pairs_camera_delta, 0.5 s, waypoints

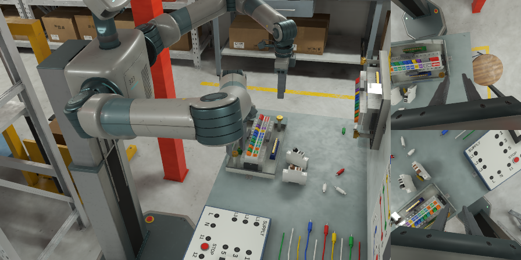R 135 63 1261, 10 79 61, -90 33 -28, 39. L 344 -151 1506, 9 79 60, 31 -60 74, 40. Base. Camera 977, -9 -79 -61

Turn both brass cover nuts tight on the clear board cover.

R: position x=-4 y=+36 z=-90 rotation rx=-0.1 ry=-1.8 rz=-1.1 | L: position x=+16 y=-74 z=+53 rotation rx=-2.6 ry=-22.6 rz=-17.1 | base forward=+0 left=+0 turn_left=+0.0
